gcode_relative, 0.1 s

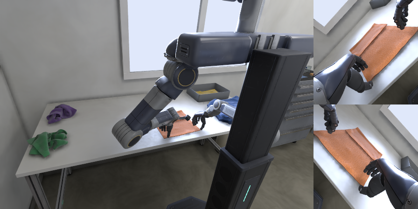R 339 -126 837, 4 1 -100, 96 26 4, 44, tips 15 17 124, 21 76 125, 4 76 125, -12 77 121, -28 79 110. L 340 103 838, 5 -1 -100, -96 27 -5, 44, tips 15 -17 124, 21 -76 125, 4 -77 126, -12 -77 121, -28 -79 109. Base. Camera -445 528 1491, 82 -36 -46, -38 -92 4

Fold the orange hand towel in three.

T1 G91 G1 X0.1 Y0.1 Z-4.0 A0.0 B0.0 C0.0 S44.0
T2 G91 G1 X0.2 Y-0.1 Z-4.1 A0.0 B0.1 C-0.2 S44.4
